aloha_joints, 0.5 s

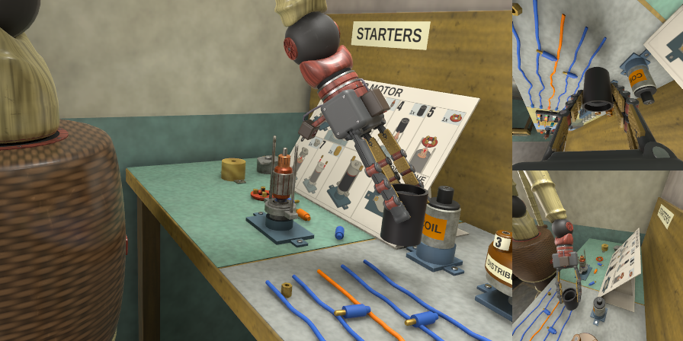R joints 14 12 39 106 -102 27 141, 553 -257 128, 31 -53 -79, 86 52 -1, 56. Torso joints 275. Camera 61 -741 347, 44 86 -27, 90 -44 6
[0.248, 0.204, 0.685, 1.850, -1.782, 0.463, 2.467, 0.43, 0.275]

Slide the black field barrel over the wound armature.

[0.058, 0.085, 0.508, 2.046, -1.394, 0.555, 2.258, 0.36, 0.275]
